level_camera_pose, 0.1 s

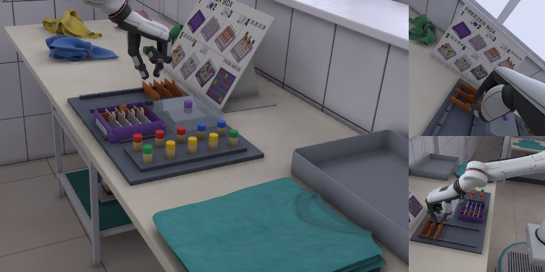R -125 507 1454, 7 100 5, 90 -8 44, 2, tips 21 49 177, 22 83 178, 9 62 105, -14 57 94, -30 55 84. Base. Camera 1460, 2 43 90, 100 -5 0
R469627614507600505590492544002t500500500i500500500m500500500r500500500l500500500 B500500500

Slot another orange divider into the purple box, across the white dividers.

R469629615508600504591491541001
